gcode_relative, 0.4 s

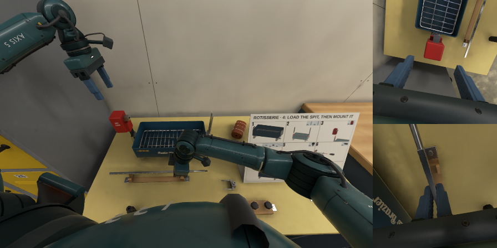R 346 145 63, -5 22 -98, -94 -33 -3, 8. L 423 432 347, 4 -13 -99, -94 -33 0, 72. Base. Head 18 44. Camera 108 26 591, 68 22 -69, 31 -95 0

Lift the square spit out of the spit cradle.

T1 G91 G1 X32.5 Y-52.4 Z69.2 A4.5 B-17.2 C-3.3 S0.0
